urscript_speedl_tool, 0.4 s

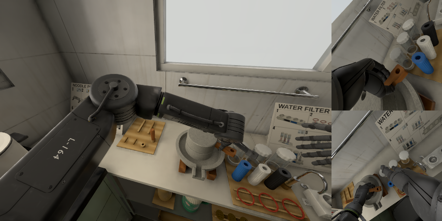R 353 227 193, -84 39 37, 53 75 40, 40, tips 58 73 72, 29 120 81, 5 132 82, -19 124 78, -41 102 71. L 233 382 290, -7 99 8, -70 1 -71, 15, tips 13 -24 105, 20 -51 105, 5 -50 104, -8 -36 47, -18 -35 42. Base. Camera 546, 0 57 82, 100 0 0

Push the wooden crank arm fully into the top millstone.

speedl(in_tool([0.000, 0.000, 0.000, 0.00, 0.00, 0.00]), a=5) # right
rq_move(128) # right
set_thumb([0.000, 0.000, 0.000]) # right
set_index([0.000, 0.000, 0.000]) # right
set_middle([0.000, 0.000, 0.000]) # right
set_ring([0.000, 0.000, 0.000]) # right
set_little([0.000, 0.000, 0.000]) # right
speedl(in_tool([-0.020, -0.058, 0.003, -0.06, 0.06, -0.62]), a=5) # left
rq_move(255) # left
set_thumb([0.000, 0.000, 0.000]) # left
set_index([0.000, 0.000, 0.000]) # left
set_middle([0.000, 0.000, 0.000]) # left
set_ring([0.000, 0.000, 0.000]) # left
set_little([0.000, 0.000, 0.000]) # left
set_base([0.000, 0.000, 0.000])
